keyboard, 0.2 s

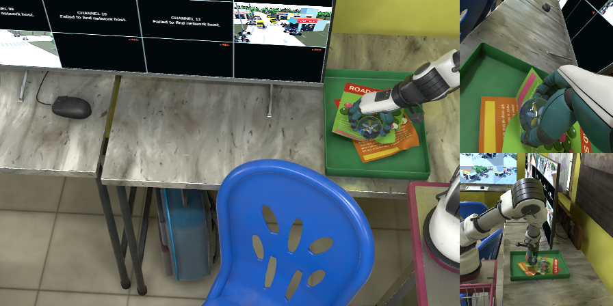R 355 1451 1138, 0 100 0, -95 0 32, 58, tips 15 10 124, 22 81 125, 4 84 126, -13 77 121. Camera 1490, 0 81 59, 100 0 0

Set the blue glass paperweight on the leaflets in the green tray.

> d9 r6 s1 x15
